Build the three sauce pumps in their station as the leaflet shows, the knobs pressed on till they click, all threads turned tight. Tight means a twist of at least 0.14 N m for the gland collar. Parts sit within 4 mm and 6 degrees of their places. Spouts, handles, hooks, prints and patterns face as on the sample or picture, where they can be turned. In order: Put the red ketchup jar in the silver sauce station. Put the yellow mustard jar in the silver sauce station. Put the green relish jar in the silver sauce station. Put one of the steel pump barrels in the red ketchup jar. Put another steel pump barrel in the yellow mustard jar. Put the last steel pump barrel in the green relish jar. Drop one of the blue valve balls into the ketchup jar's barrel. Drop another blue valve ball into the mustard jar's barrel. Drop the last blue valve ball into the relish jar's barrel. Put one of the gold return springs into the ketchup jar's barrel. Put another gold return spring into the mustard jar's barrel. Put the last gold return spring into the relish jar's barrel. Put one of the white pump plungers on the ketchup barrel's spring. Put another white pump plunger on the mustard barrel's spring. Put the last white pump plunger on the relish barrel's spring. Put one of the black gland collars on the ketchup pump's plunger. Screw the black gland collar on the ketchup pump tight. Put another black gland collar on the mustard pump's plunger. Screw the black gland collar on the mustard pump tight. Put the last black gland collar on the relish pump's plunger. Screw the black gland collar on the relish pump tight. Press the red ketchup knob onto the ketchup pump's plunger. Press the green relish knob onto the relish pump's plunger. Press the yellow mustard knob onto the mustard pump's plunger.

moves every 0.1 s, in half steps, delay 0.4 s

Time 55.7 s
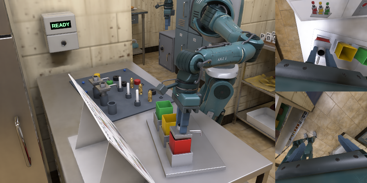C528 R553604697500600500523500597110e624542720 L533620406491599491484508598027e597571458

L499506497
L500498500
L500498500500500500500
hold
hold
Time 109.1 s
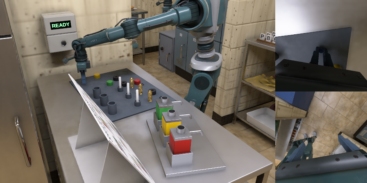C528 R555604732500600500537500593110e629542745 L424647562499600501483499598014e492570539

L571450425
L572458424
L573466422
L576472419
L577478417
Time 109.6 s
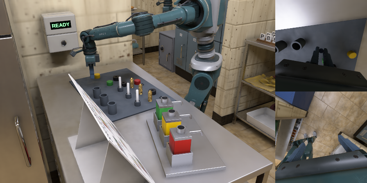C528 R555604732500600500537501593110e630542745 L441632544498600501483498598014e508560512

L576484419
L576486419
L577486417
L577486417e594508480
L578486420500502500500e592512486
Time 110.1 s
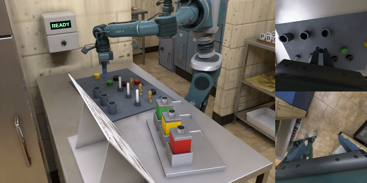C528 R555604732500600500537500593110e630542745 L461623523498600501483498598014e531559495

L576488419e585508492
L577488417e583502497
L577486417e579504502
L579484418498500499500e571502505
L578486420e570502509
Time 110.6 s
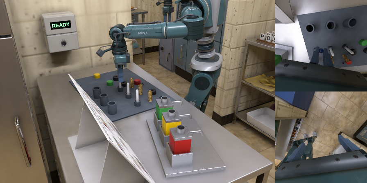C528 R555604732500600500537500593110e630542745 L481619501498600501483498599014e556560488

L577486417
L577486417
L576488419
L572492424
L558498437
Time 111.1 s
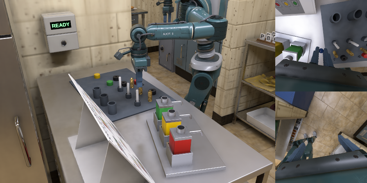C528 R556604732500600500537500593110e629542745 L502616479498600501484499599014e577561489

L542504455e516504504
Re500500500 L522504477e507508503
L507500492
hold
hold
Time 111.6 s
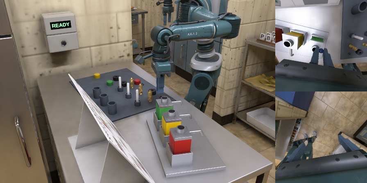C528 R556604732500600500537500593110e629542745 L521613458498600501484499599014e589559492

hold
hold
L500506500
L500512500
L500514500
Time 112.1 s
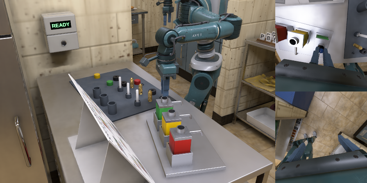C528 R555604732500600500537500593110e629542745 L524614455498600500484499599014e590560492

L500512500
L500508500
L500504500
hold
hold
hold
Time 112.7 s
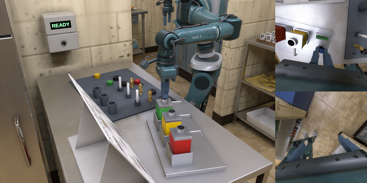C528 R555604732500600500537500593110e629542745 L524616455498600501484499599014e590561492

L500500500500500500510
L500500500500500500508
hold
hold
hold
hold
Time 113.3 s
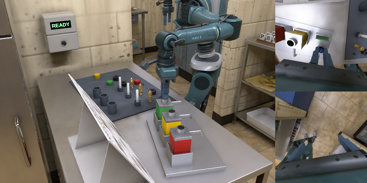C528 R555604732500600500537500593110e629542745 L524617455498600500484499599020e590561493

hold
hold
hold
hold
hold
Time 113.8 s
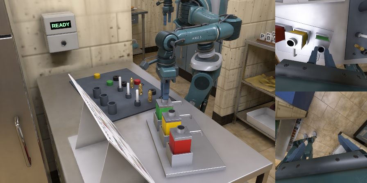C528 R555604732500600500537500593110e629542745 L524617455498600500484499599022e590561493

hold
L494488519
L486478540500500500515
L475480566500502500500
L470488585
